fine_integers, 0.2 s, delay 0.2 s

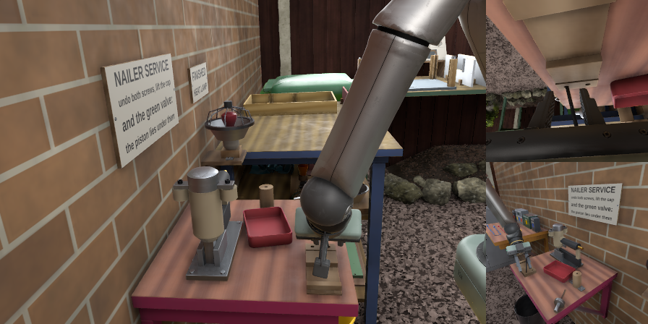R 378 -59 38, -7 -71 -70, 100 -9 0, 35. Camera 429 643 441, 15 -94 -32, -99 -13 -6
37837,-5923,3812,18471,16893,-7713,3543

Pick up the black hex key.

37954,-5018,4926,18467,17144,-7719,3543
